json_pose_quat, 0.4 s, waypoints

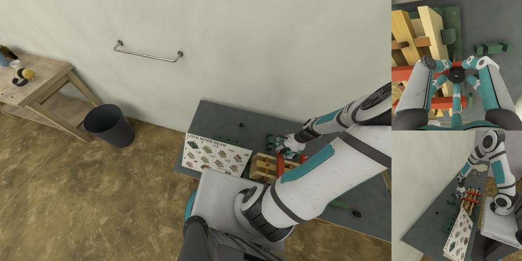R 443 -208 207, -1 0 -100, 49 -87 -1, 45, tips 0 -30 147, 29 -10 147, 18 25 147, -18 24 146, -29 -9 147. Base. Camera 6 205 950, 48 14 -86, 29 -96 0
{"arm": {"position": [0.443, -0.208, 0.207], "rotation": [0.003, -0.967, -0.255, 0.005], "gripper": 0.045, "thumb": [0.000, -0.030, 0.147], "index": [0.029, -0.010, 0.147], "middle": [0.018, 0.025, 0.147], "ring": [-0.018, 0.024, 0.146], "little": [-0.029, -0.009, 0.147]}, "base": [0.000, 0.000, 0.000]}

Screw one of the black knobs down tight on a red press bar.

{"arm": {"position": [0.442, -0.208, 0.207], "rotation": [0.006, -0.838, -0.546, 0.003], "gripper": 0.019, "thumb": [0.000, -0.023, 0.147], "index": [0.018, -0.006, 0.147], "middle": [0.014, 0.019, 0.147], "ring": [-0.012, 0.015, 0.147], "little": [-0.023, -0.007, 0.147]}}
